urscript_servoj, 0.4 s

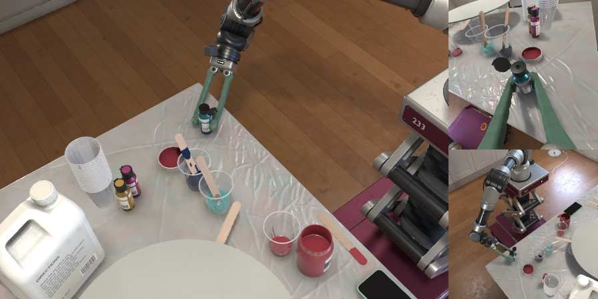R joints 52 71 -20 82 84 76 28, 472 -426 40, 71 41 -57, 50 -87 1, 30. Torso joints 187. Camera 878 322 1003, -32 -53 -79, -81 58 -6
servoj([0.9120, 1.2462, -0.3530, 1.4237, 1.4669, 1.3302, 0.4968])
rq_move(176)
set_torso([0.187])

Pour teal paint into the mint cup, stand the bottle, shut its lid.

servoj([0.9122, 1.2479, -0.3529, 1.4210, 1.4667, 1.3296, 0.4983])
rq_move(122)
